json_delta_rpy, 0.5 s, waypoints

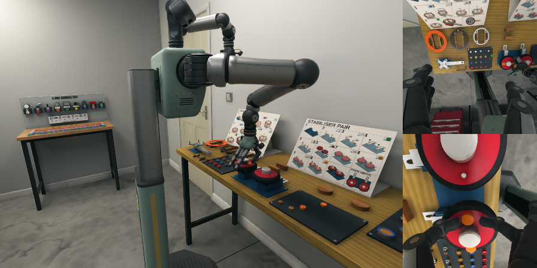R 356 -128 88, 0 1 -100, -99 -16 0, 30, tips 0 -25 129, 23 100 131, 0 23 131, -23 100 131. L 431 225 528, 0 0 -100, 0 -100 0, 126, tips 0 76 145, 23 -74 147, 0 -74 147, -23 -74 147. Base. Camera -208 -980 495, 34 91 -24, 93 -36 -3

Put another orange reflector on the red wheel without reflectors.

{"right": {"position": {"x": 0.2, "y": -1.4, "z": 20.0}, "thumb": {"thumb_x": 0.0, "thumb_y": 1.0, "thumb_z": 0.0}, "index": {"index_x": 0.0, "index_y": 2.2, "index_z": -2.2}, "middle": {"middle_x": 0.0, "middle_y": 0.0, "middle_z": -0.1}, "ring": {"ring_x": 0.0, "ring_y": 2.7, "ring_z": -2.8}}, "left": {"position": {"x": 0.0, "y": 0.1, "z": 0.0}}, "base": {"forward": 0.1, "left": 0.1, "turn_left": 0.0}}
